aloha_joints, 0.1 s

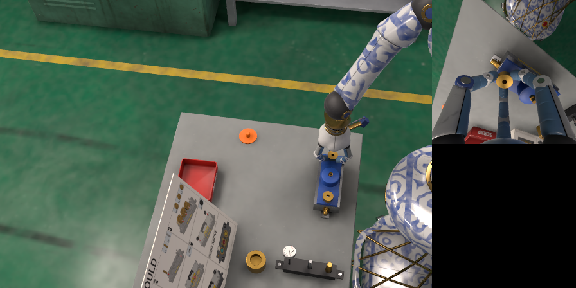R joints 57 40 49 132 -60 35 -54, 381 -82 75, -1 0 -100, -6 100 0, 23, tips 0 -20 147, 19 10 147, -15 8 146. Torso joints 581. Base. Camera 417 793 1558, 17 -50 -85, -98 -19 -9
[0.999, 0.702, 0.861, 2.308, -1.039, 0.612, -0.951, 0.16, 0.000, -0.020, 0.147, 0.019, 0.010, 0.147, -0.015, 0.008, 0.146, 0.581, 0.000, 0.000, 0.000]

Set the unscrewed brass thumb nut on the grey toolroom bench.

[1.071, 0.759, 0.948, 2.317, -1.127, 0.668, -1.362, 0.06, 0.000, -0.011, 0.143, 0.008, 0.002, 0.142, -0.004, 0.005, 0.141, 0.583, 0.000, 0.000, 0.000]
